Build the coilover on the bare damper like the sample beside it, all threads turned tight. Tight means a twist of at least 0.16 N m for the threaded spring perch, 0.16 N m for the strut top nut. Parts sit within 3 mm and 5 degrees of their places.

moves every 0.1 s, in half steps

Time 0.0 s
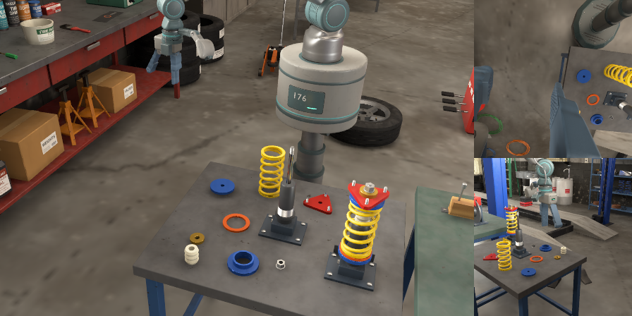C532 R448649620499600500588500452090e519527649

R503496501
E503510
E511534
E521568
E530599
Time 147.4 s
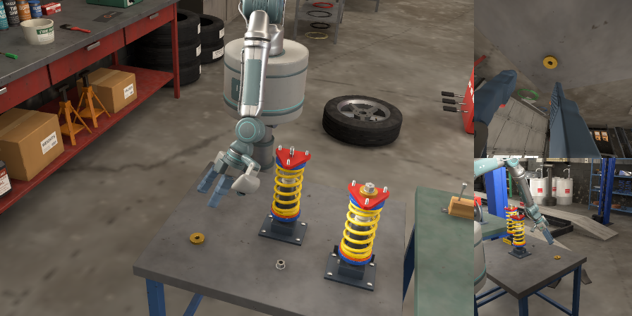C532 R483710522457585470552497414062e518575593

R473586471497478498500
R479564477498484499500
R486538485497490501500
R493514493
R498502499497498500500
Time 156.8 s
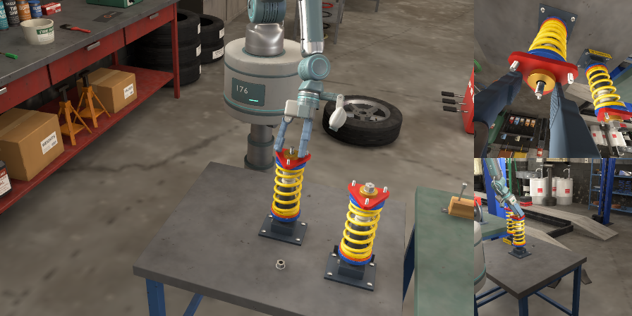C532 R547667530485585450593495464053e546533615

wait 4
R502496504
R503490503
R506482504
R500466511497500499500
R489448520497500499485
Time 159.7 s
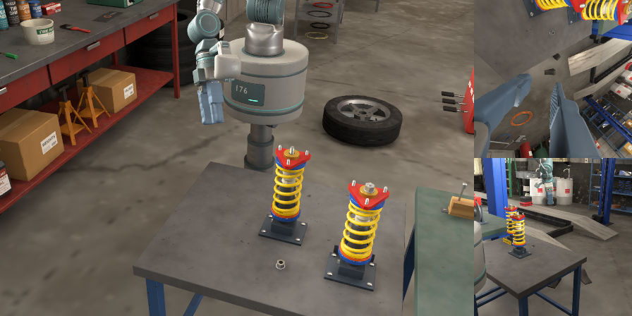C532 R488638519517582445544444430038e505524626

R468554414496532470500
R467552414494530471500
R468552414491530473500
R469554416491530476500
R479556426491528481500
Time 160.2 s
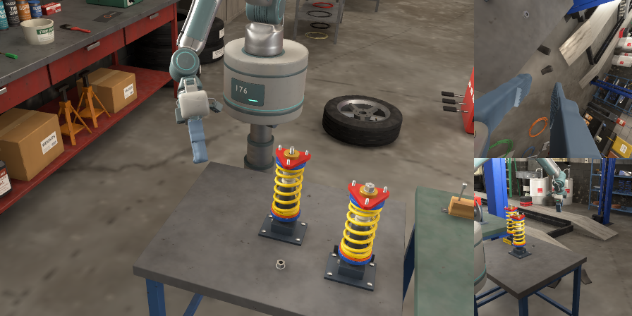C532 R479654496521575437507434425038e496548610

R495558439494526482500
R524566464500522486500
R550572486508520487500
R568576500511518487500
R574578507513518485500
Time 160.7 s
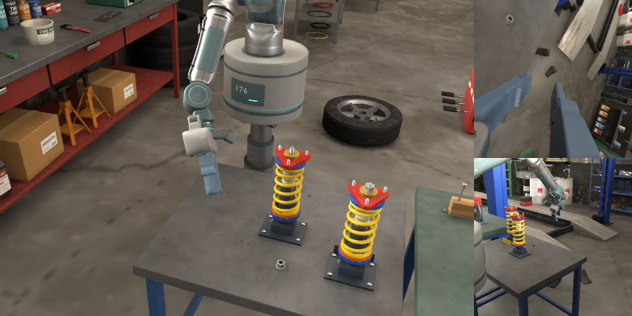C532 R489674489519576437483440422038e499563601

R574580510514518482500
R572580509515518481500
R573580510514518479500
R574578511513518478500
R573578511514518477500
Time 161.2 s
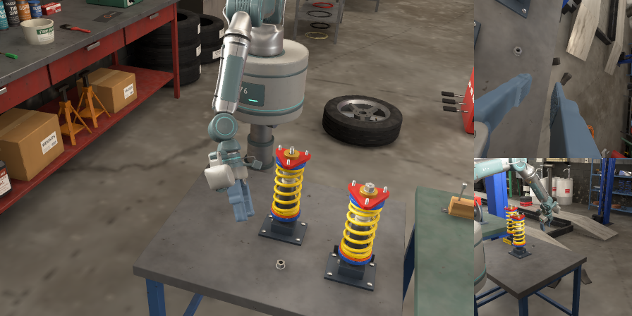C532 R509697491524580445459457420038e508577594

R572578510515518476500
R572578511514518477500
R574576510515520476500
R569572510512520476500
R563566509509518478500
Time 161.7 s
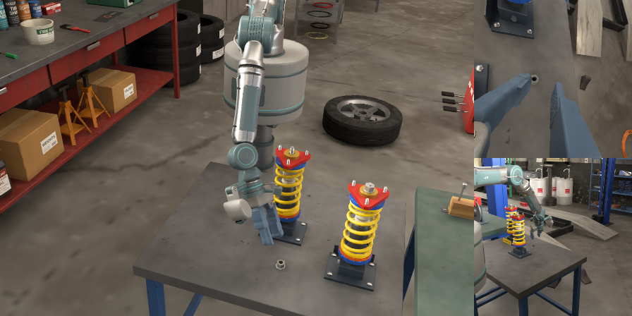C532 R529719492533580450437479425038e516596590

R546550508506514483500
R530530506502510489500
R514510505501504494500
R504500505
hold
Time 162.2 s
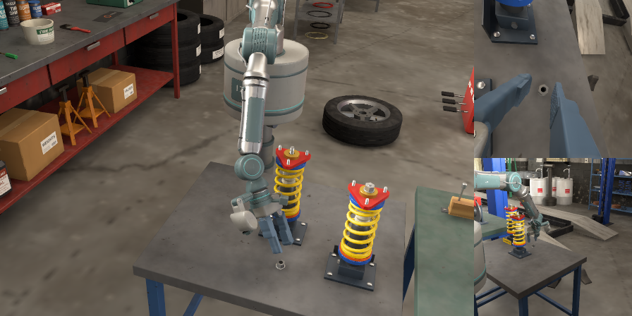C532 R535725493536579451432486428038e519604590

hold
hold
hold
R501494504
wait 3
R500504500
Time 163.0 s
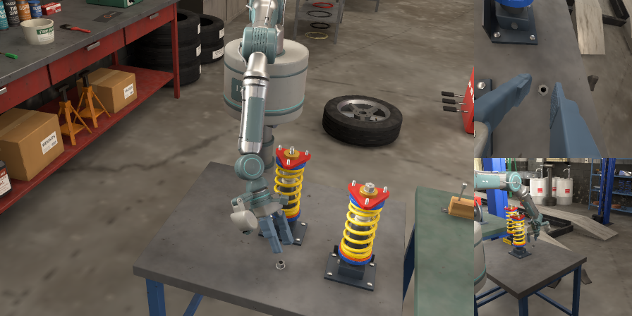C532 R535725493536579451432486428038e519604590

R501512494
R503524490
R506532488
R507534489
R505530494
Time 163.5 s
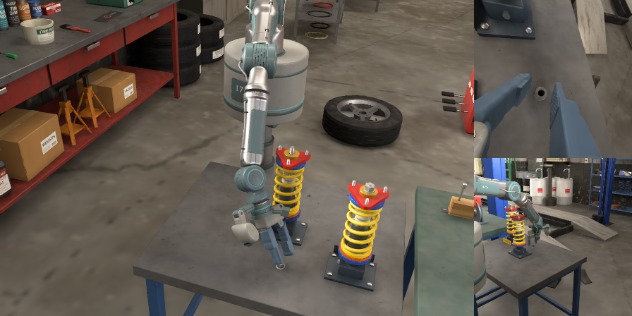C532 R536734489536580451432486428038e520617591

R503522498
R503512500
R505504504
R507498509499502498475
R506496511
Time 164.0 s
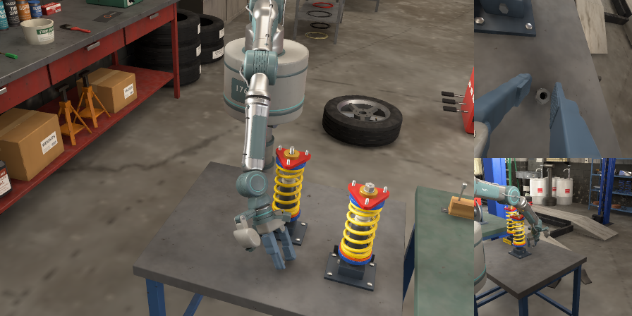C532 R538737489536579450431486429038e521623593

R502494509
R502496509
hold
hold
hold
R498496504498500501490
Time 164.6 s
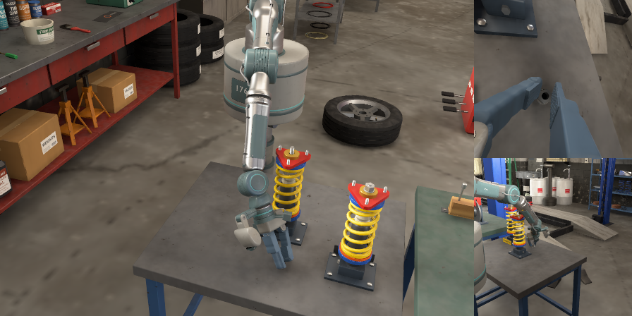C532 R538737490536579450431486429020e521621592

hold
R501496504500500500500
hold
hold
R498488504
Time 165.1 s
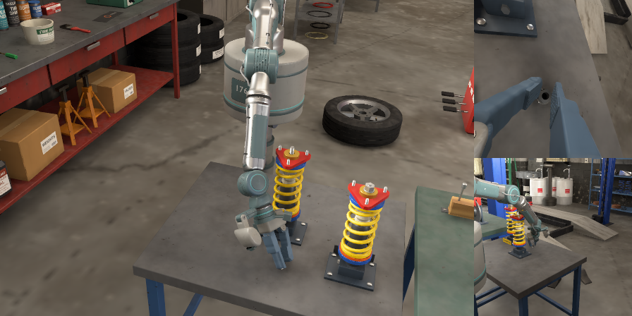C532 R538737490535579450431486429020e521621592

R497476505
R493456511
R488438517
R477420523503498500500
R471410531
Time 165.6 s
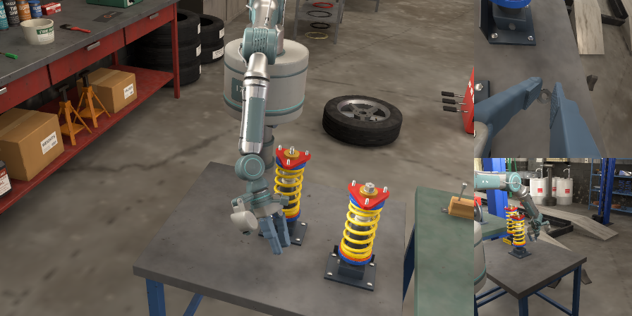C532 R534722492535579450431486429020e519605590

R464404536
R461402538
R461402538
R463404537
R463404537500500497500
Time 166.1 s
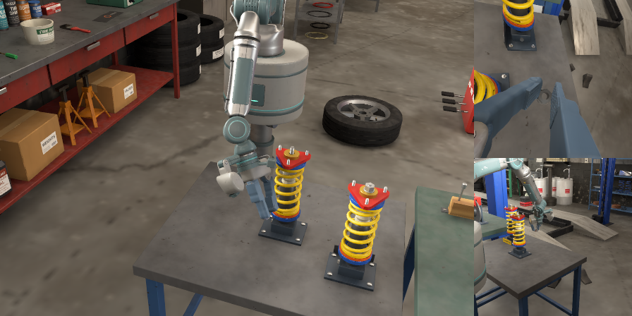C532 R524697501535579450431486429020e513575593

R464402538
R474404541499498498500
R486406544
R505408549498500501500
R519410554
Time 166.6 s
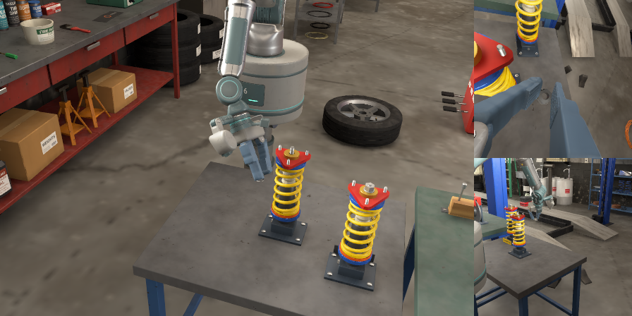C532 R520672513535578449431485429020e510550604

R530412558
R534414557
R544424554
R558438549500500500500
R572460540
